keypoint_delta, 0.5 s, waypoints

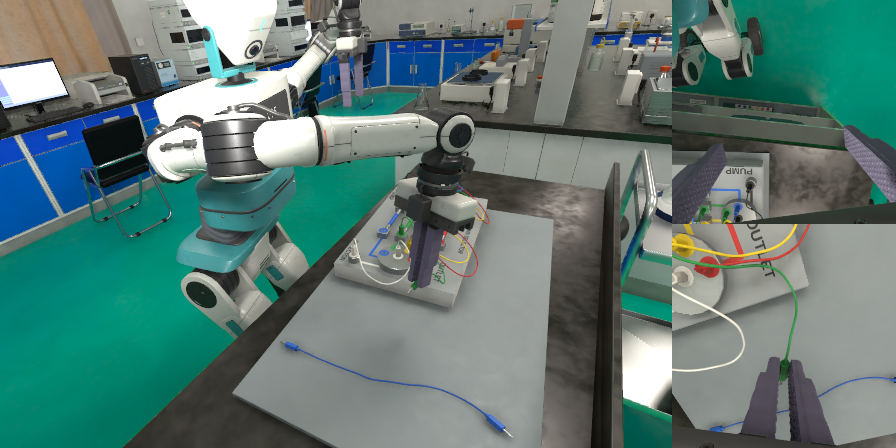R 114 430 498, -14 98 -11, 58 -1 -82, 11. L 33 252 1144, 0 100 0, 31 0 95, 128. Base. Camera 558, -4 52 85, 100 8 0

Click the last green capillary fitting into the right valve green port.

R463458520581503516541503527 L500500500 B500500500
